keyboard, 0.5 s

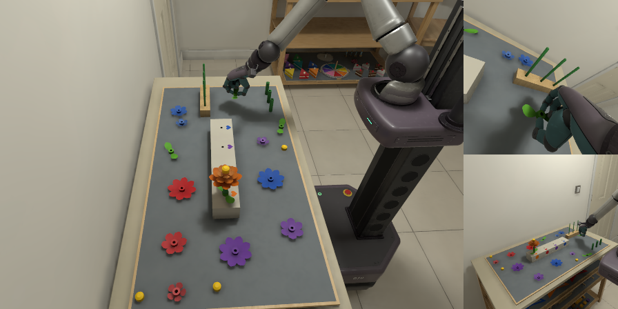R 31 747 1060, 0 100 0, -94 0 35, 4, tips 17 32 106, 18 60 108, 6 44 68, -10 41 60, -21 40 55. Base. Camera 819, 1 72 70, 100 -2 0

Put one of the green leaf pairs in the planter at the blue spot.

> a42 r14 s108 q21 x2
